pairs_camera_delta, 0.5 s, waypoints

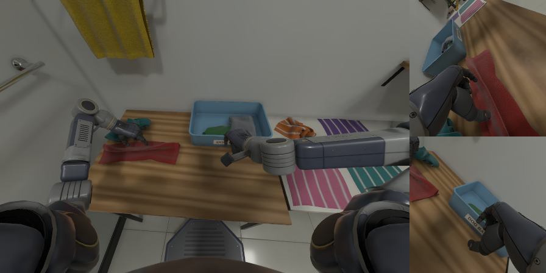R 93 48 529, -11 49 87, -26 -85 45, 28, tips 15 17 124, 15 76 125, 6 44 74, -10 40 66, -21 39 59. L -329 37 663, 1 61 79, -100 3 -1, 51, tips 15 -2 124, 15 -92 125, 6 -43 75, -10 -40 66, -21 -39 60. Base. Head 0 52. Camera 614, 0 -61 -79

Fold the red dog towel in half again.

R: position x=+0 y=+0 z=+0 rotation rx=+0.0 ry=+0.0 rz=+0.1 grip=+1 thumb thumb_x=+0 thumb_y=+0 thumb_z=+0 index index_x=+0 index_y=+0 index_z=+0 middle middle_x=+0 middle_y=+0 middle_z=-1 ring ring_x=+0 ring_y=+0 ring_z=+0 little little_x=-1 little_y=+0 little_z=+0 | L: position x=+1 y=+21 z=+31 rotation rx=-0.1 ry=-0.3 rz=+0.2 grip=-1 thumb thumb_x=+0 thumb_y=+0 thumb_z=+0 index index_x=+0 index_y=+0 index_z=+0 middle middle_x=+0 middle_y=+0 middle_z=+1 ring ring_x=+0 ring_y=+0 ring_z=+0 little little_x=+0 little_y=+0 little_z=-1 | base forward=+0 left=+0 turn_left=+0.0
